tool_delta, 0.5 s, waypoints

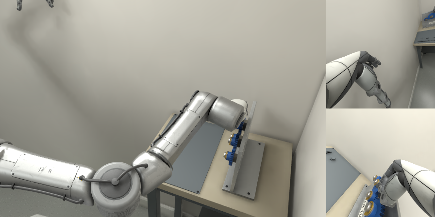R 247 593 731, 29 93 23, 31 -32 90, 0, tips 22 48 87, 19 50 134, 7 47 80, -11 43 72. L -526 306 1157, 0 100 0, -87 0 -50, 104, tips 9 10 133, 25 -112 135, 6 -113 135, -11 -113 131. Base. Camera 758, 0 58 81, 100 0 0

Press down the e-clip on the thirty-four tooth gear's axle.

R499535502500500500500t500500500i500502500m500500500r500500500 L499499501t500500500 B500500500
